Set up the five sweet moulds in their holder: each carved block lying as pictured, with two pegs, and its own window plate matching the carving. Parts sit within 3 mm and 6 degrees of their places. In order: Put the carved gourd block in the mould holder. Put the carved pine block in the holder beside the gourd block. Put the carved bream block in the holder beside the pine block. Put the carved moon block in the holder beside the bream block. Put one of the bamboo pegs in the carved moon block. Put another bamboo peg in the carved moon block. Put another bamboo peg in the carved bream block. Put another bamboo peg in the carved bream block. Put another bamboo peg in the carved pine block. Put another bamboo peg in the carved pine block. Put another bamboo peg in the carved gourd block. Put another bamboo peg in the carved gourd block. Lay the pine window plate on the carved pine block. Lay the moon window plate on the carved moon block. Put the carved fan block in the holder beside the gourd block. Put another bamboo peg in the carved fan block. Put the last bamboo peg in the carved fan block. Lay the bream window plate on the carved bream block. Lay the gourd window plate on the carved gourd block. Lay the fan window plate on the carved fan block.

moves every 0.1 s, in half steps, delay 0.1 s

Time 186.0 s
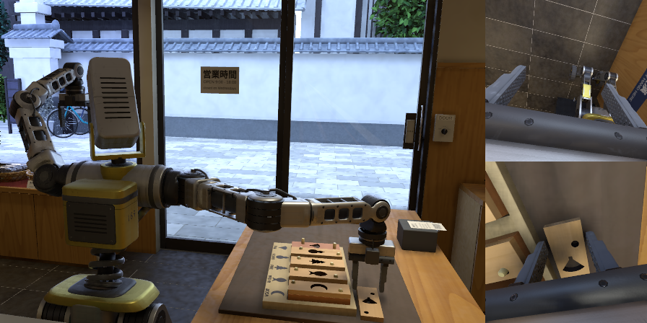C511 R581638509500600500598500480056e512580491 L336552672500600500598500480110e319528609

hold
hold
R500500500500500500460
R500500500500500500460
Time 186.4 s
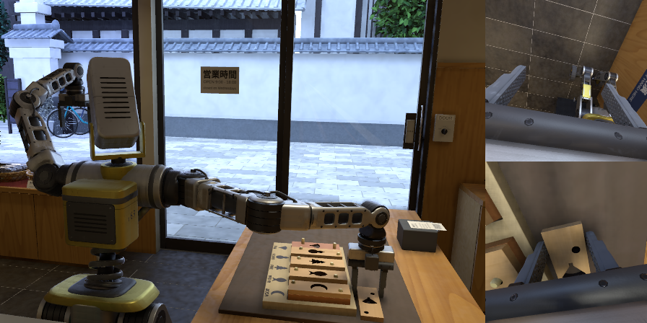C511 R581641509500600500598500480056e512580491 L336552672500600500598500480110e318528609

R500500500500500500460
R500500500500500500490
R500498500500500500490
R500482500500500500490
R498462502500498500500
R492436509500492500500
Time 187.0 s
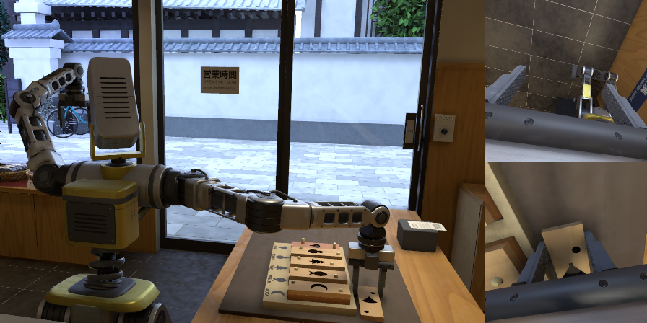C511 R581639510500600500598500480051e512580491 L336552672500600500598500480110e318528609

R488422522500484500500
R471438552500464500500e496482497
R457464580500442500500e493494495
R449486593500432500500e498504498
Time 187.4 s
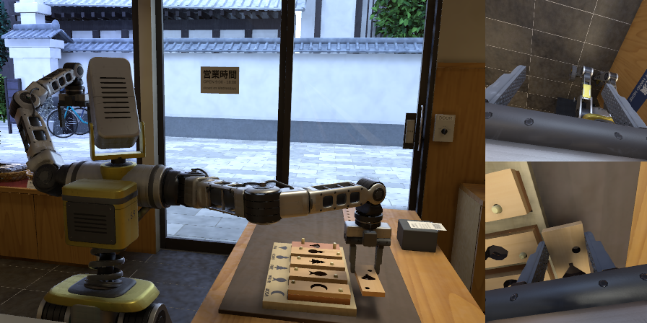C511 R578626515500600500600500494051e510574491 L336552672500600500598500480110e319528609

R447496593500432502500
R448500595500432502500
R448502595502432502500
R448502595502432500500
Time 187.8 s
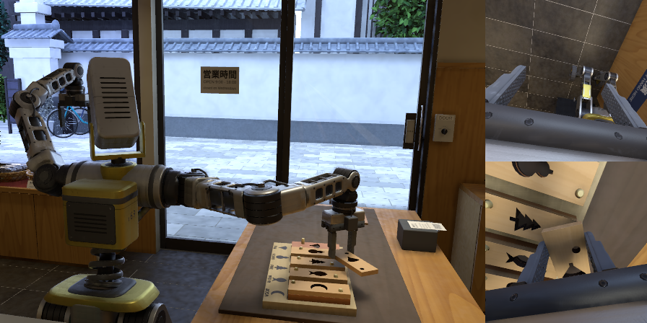C511 R567624535500600499590500543051e511575491 L336552672500600500598500480110e319528609

R448500595500432500500e528508525
R448500595500432500500e533510532
R449500593500434500500e535508534
R452500585500438500500e538506543
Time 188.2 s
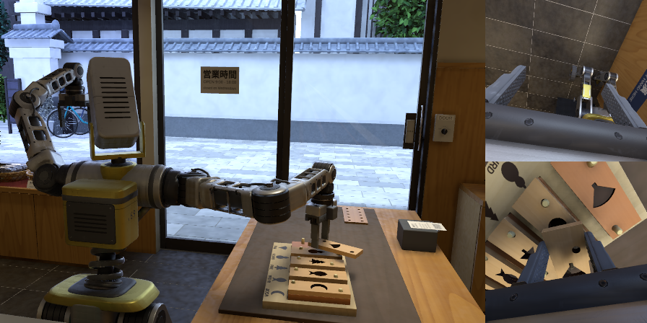C511 R556624556501600500557500582051e516575496 L336552672500600500598500480110e319528609

R457498576502446500500
R469500556502460502500
R480500537500474502500
R491500519500486500500
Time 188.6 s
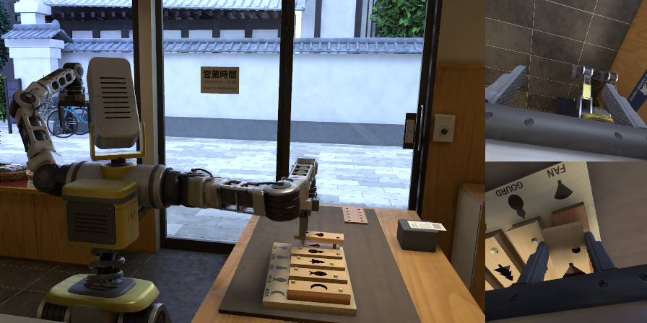C511 R547624572500600500521500598051e523576504 L336552672500600500598500480110e319528609

hold
hold
hold
R500506500
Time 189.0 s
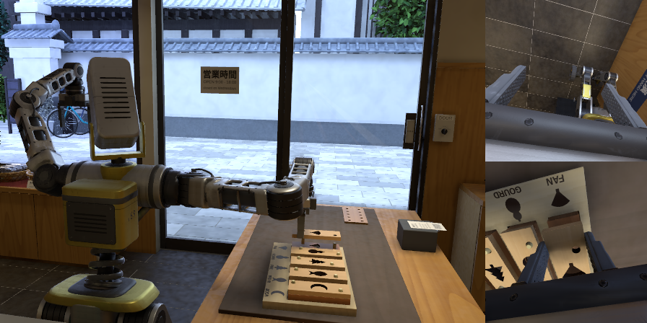C511 R546624574500600500514500599051e525576506 L336552672500600500598500480110e319528609

R500512500500502498500
R500516498
R500520498
R500520500
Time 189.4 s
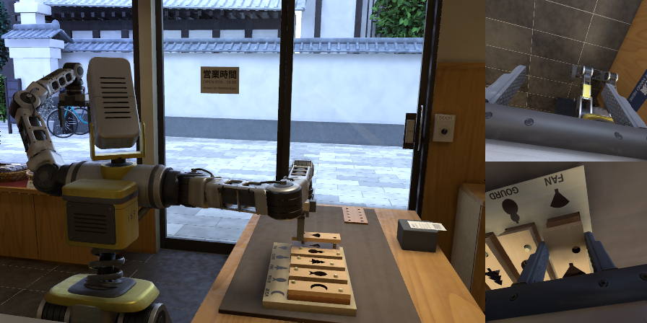C511 R546627574501600500515499599051e524576505 L336552672500600500598500480110e319528609

R500520500
R500520500
R500518500
R500510500
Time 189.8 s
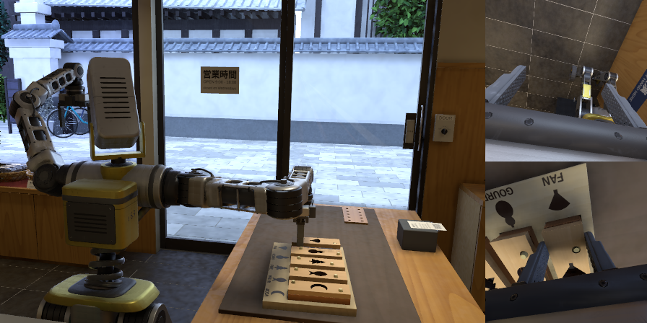C511 R546631574501600500515500599051e524576505 L336552672500600500598500480110e319528609

hold
hold
R500502500500500500510
hold
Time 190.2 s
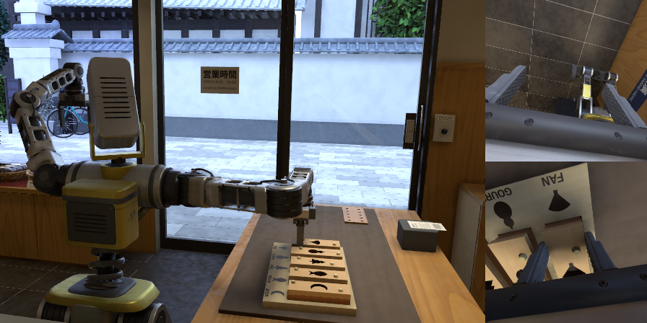C511 R546632574501600500515500599054e524576505 L336552672500600500598500480110e319528609

hold
hold
R500490500
R500474500
R486454498e498506498
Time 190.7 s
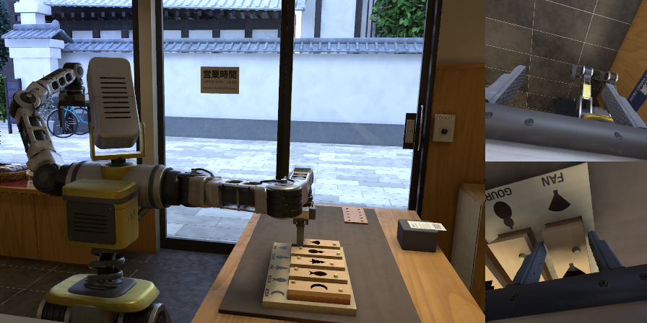C511 R546631574501600500515500599061e524576505 L336552672500600500598500480110e319528609

R459438491e492506489
R434432485
R420440483500500502500e483482481
R426454484e479462480
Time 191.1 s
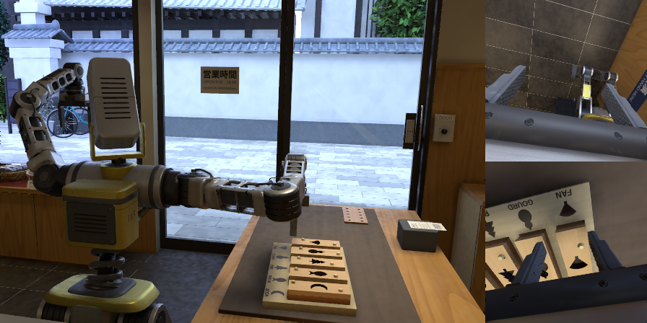C511 R538619573501600500515499599061e522576503 L336552672500600500598500480110e319528609

R443468489e484470485
R465482492e491488492
R484492497e496494497
hold
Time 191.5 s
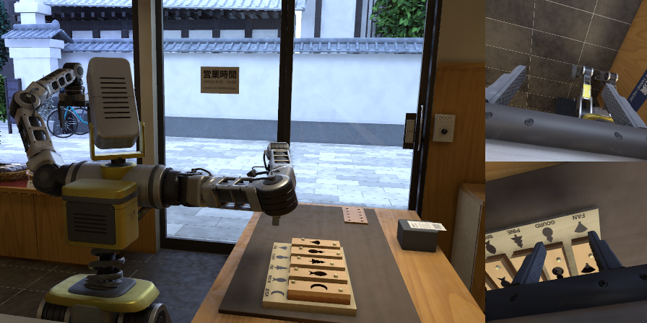C511 R525612570501600500515499599061e519571500 L336552672500600500598500480110e319528609

hold
R500502500
hold
hold
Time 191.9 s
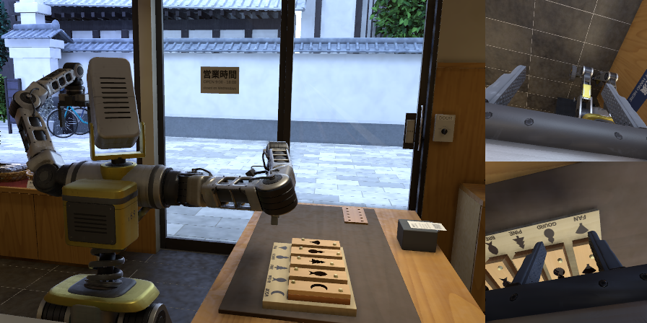C511 R525611570500600500515500599061e519571499 L336552672500600500598500480110e319528609

hold
hold
hold
hold
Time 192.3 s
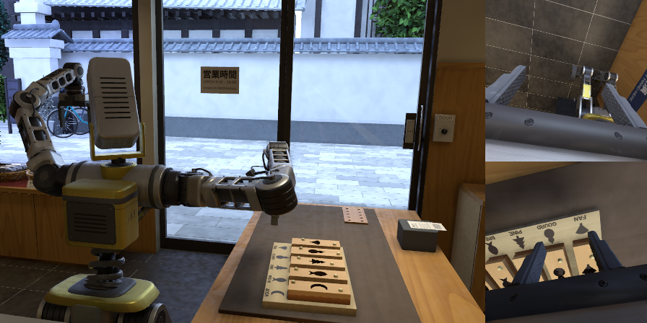C511 R525611570500600500515500599061e519571499 L336552672500600500598500480110e319528609

hold
hold
hold
hold
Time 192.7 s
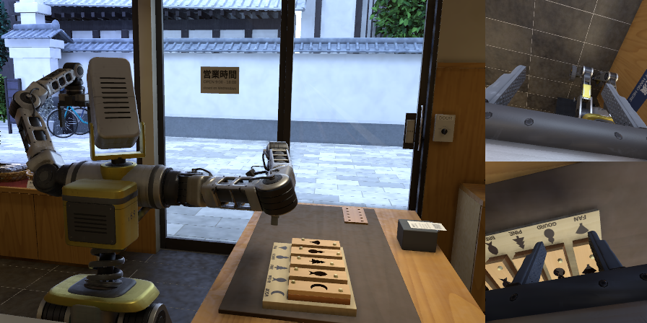C511 R525611570500600500515500599061e519571499 L336552672500600500598500480110e319528609

done
